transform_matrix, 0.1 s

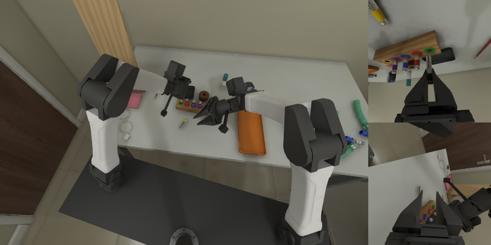R 378 64 138, -14 80 -58, 30 59 75, 32. L 532 177 80, 68 -17 -72, 24 97 -1, 11. Camera 18 19 730, 49 14 -86, 28 -96 0
right matrix: -0.942 0.304 -0.142 0.378 0.071 0.594 0.802 0.064 0.328 0.745 -0.581 0.138; gripper: 0.032
left matrix: -0.695 0.243 0.676 0.532 0.170 0.970 -0.173 0.177 -0.698 -0.006 -0.716 0.080; gripper: 0.011

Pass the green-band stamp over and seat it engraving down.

right gripper: 0.031
left matrix: -0.700 0.243 0.672 0.531 0.171 0.970 -0.172 0.177 -0.693 -0.005 -0.721 0.079; gripper: 0.001
